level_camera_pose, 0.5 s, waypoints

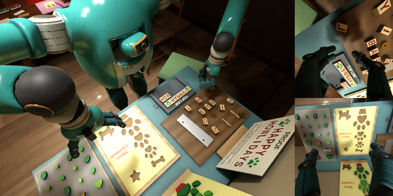R -149 399 118, 0 100 0, 78 0 63, 126, tips 0 -75 146, 12 74 147, -12 74 147. L 285 585 452, 1 100 -6, 15 -6 -99, 40, tips 0 29 146, 12 -28 147, -12 -28 147. Base. Camera 664, -2 85 53, 100 3 0
R463600280500600500578500563126t500500500i500500500m500500500 L571646363501600494515494401040t500500500i500500500m500500500 B500500500

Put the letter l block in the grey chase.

L586649366500600500497500400041i500500499
